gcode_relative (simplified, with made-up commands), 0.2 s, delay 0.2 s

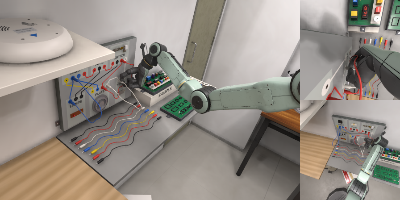R 733 403 175, 3 92 -39, 16 -39 -91, 0, tips 19 43 128, 25 66 132, 8 54 76, -14 51 67. Base. Camera -302 610 790, 78 -29 -55, -26 -96 13

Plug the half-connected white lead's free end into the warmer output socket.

G91 G1 X2.4 Y1.9 Z0.1
